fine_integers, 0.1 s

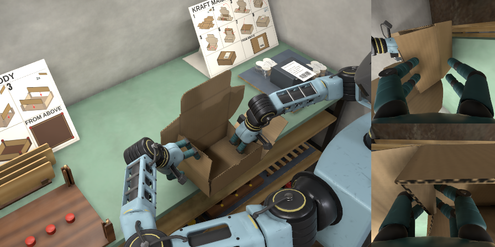R 473 -70 824, 28 1 -96, -2 100 0, 0, tips 19 -7 131, 19 8 130, -19 5 131, -19 -9 131. L 466 179 933, 12 -70 -70, 16 71 -68, 53, tips 19 35 131, 19 -35 131, -19 -34 131, -19 35 131. Base. Camera -136 660 1808, 57 -46 -69, -63 -78 0
47328,-6969,82425,-241,28554,48,0,1863,-665,13074,1857,768,13027,-1857,466,13068,-1857,-934,13063,46557,17869,93253,1573,27496,-11210,5300,1859,3468,13103,1857,-3452,13111,-1857,-3434,13072,-1857,3455,13098,0,0,0

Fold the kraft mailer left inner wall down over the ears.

47319,-6945,81927,-234,28625,78,0,1830,86,12727,1857,-515,12369,-1857,-676,12513,-1857,496,12463,46815,15940,93153,2027,28266,-9576,5637,1859,3718,13103,1857,-3718,13111,-1857,-4195,13075,-1857,3736,13098,0,-17,-4
